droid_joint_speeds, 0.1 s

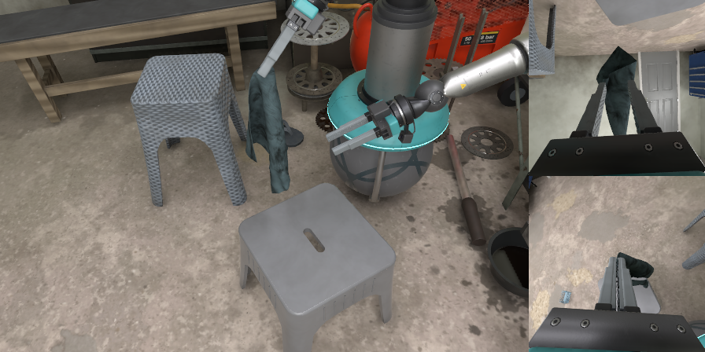R joints 99 10 -111 98 55 -84 -33, 506 -5 738, 64 -22 -73, -65 -66 -38, 2. L joints -7 37 -37 98 -7 -2 33, 391 82 520, 76 -53 -37, 57 82 -1, 36. Torso joints 20. Camera 962 473 1158, -45 -51 -73, -69 72 -8

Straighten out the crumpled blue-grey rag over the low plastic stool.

[0.00, 0.00, 0.00, 0.00, 0.00, 0.00, 0.00, 1.00, 0.00, 0.00, 0.00, 0.00, 0.00, 0.00, 0.00, 0.56, 0.000]
